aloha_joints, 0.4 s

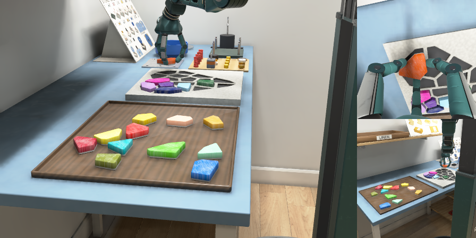R joints 53 37 56 8 -54 168, 429 -449 69, 0 0 -100, -73 69 0, 49, tips 0 -33 152, 27 16 153, -29 17 152. Torso joints 716. Base. Camera 262 1184 395, 8 -94 -32, -100 -8 0
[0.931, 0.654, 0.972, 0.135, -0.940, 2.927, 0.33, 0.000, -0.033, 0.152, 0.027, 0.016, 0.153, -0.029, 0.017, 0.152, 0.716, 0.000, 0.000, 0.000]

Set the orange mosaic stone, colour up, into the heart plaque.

[0.933, 0.659, 0.905, 0.146, -0.876, 2.924, 0.23, 0.000, -0.028, 0.151, 0.021, 0.014, 0.151, -0.022, 0.015, 0.150, 0.716, 0.000, 0.000, 0.000]
